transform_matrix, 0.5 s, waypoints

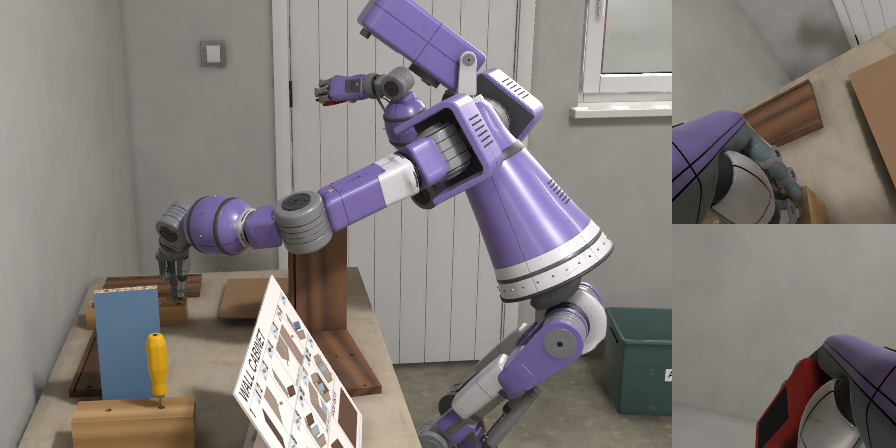R 540 -322 391, 67 -66 -34, 74 66 17, 35, tips 3 22 122, 21 69 125, 5 75 126, -14 65 122. L 619 317 62, 2 -2 -100, -70 71 -3, 0, tips 15 -40 124, 24 -54 126, 6 -50 125, -10 -41 62. Base. Camera -463 1886 791, 39 -87 -29, -91 -41 -1
right matrix: -0.110 0.736 0.668 0.540 0.360 0.656 -0.664 -0.322 -0.927 0.168 -0.337 0.391; gripper: 0.035; thumb: 0.003 0.022 0.122; index: 0.021 0.069 0.125; middle: 0.005 0.075 0.126; ring: -0.014 0.065 0.122
left matrix: -0.709 -0.705 0.021 0.619 -0.705 0.709 -0.023 0.317 0.001 -0.031 -1.000 0.062; gripper: 0.000; thumb: 0.015 -0.040 0.124; index: 0.024 -0.054 0.126; middle: 0.006 -0.050 0.125; ring: -0.010 -0.041 0.062
base: 0.000 0.000 0.000

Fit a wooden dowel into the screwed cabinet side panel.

right matrix: -0.109 0.736 0.668 0.540 0.360 0.656 -0.664 -0.322 -0.927 0.168 -0.337 0.392; gripper: 0.020; thumb: 0.012 0.070 0.100; index: 0.020 0.040 0.113; middle: 0.005 0.055 0.119; ring: -0.013 0.061 0.121
left matrix: -0.709 -0.704 0.022 0.619 -0.705 0.709 -0.023 0.316 0.001 -0.031 -1.000 0.073; thumb: 0.016 -0.044 0.123; index: 0.023 -0.051 0.125; middle: 0.006 -0.049 0.124
